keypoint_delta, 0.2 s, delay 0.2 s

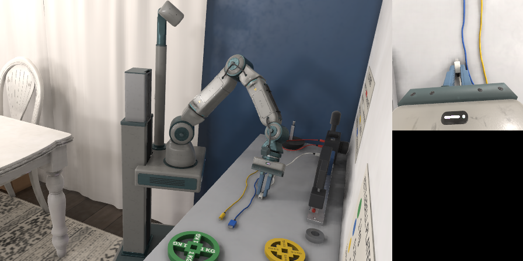R 276 583 1031, -20 90 -38, -89 -1 46, 13. Base. Camera 599, 2 33 94, 100 -6 0

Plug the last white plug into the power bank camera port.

R515443527505500502525500484 B500500499
